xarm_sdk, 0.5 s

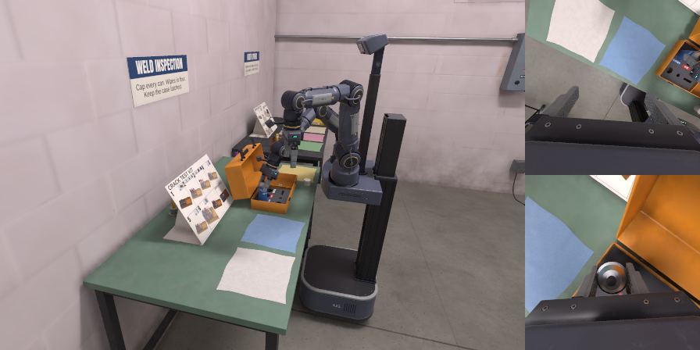R 473 286 117, 31 27 -91, 66 -75 0, 44. L 296 570 402, 0 0 -100, 36 -93 0, 110. Base. Camera 148 1643 804, 21 -89 -40, -97 -24 2
right.set_servo_cartesian([472.7, 286.4, 116.9, -180.0, -24.6, 41.1])
right.set_gripper_position(338)
left.set_servo_cartesian([296.4, 570.1, 401.7, 179.9, 0.2, 21.2])
left.set_gripper_position(850)
base.move(0.0, 0.0, 0.0)

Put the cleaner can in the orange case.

right.set_servo_cartesian([472.8, 286.3, 98.2, -180.0, -24.6, 41.2])
right.set_gripper_position(292)
left.set_servo_cartesian([296.3, 569.9, 401.8, 179.9, 0.2, 21.2])
